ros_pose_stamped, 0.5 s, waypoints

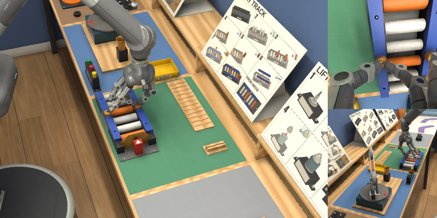R 604 41 82, -6 0 -100, -98 -16 6, 4, tips 0 -13 173, 30 104 173, 0 14 176, -30 96 176. Base. Camera 610 -1246 1238, 5 73 -68, 100 -6 1
pose: {position: {x: 0.6042, y: 0.0405, z: 0.0824}, orientation: {x: 0.763, y: -0.646, z: -0.023, w: 0.021}}
gripper: {position: 0.0037}
thumb: {thumb_x: 0.0000, thumb_y: -0.0134, thumb_z: 0.1725}
index: {index_x: 0.0303, index_y: 0.1043, index_z: 0.1727}
middle: {middle_x: 0.0000, middle_y: 0.0136, middle_z: 0.1763}
ring: {ring_x: -0.0303, ring_y: 0.0963, ring_z: 0.1760}
base: {forward: 0.0000, left: 0.0000, turn_left: 0.000}

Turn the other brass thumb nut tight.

pose: {position: {x: 0.6046, y: 0.0401, z: 0.0775}, orientation: {x: 0.651, y: -0.758, z: -0.027, w: 0.019}}
gripper: {position: 0.0000}
thumb: {thumb_x: 0.0000, thumb_y: 0.0000, thumb_z: 0.1665}
index: {index_x: 0.0303, index_y: 0.1081, index_z: 0.1700}
middle: {middle_x: 0.0000, middle_y: -0.0133, middle_z: 0.1619}
ring: {ring_x: -0.0303, ring_y: 0.0960, ring_z: 0.1762}
